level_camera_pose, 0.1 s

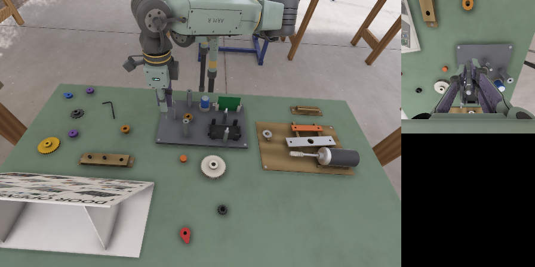R -89 424 423, 0 100 -1, 6 1 100, 11. Base. Camera 1411, 3 80 60, 100 -4 0
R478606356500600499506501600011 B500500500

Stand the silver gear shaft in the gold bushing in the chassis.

R489606366500600500505500600000
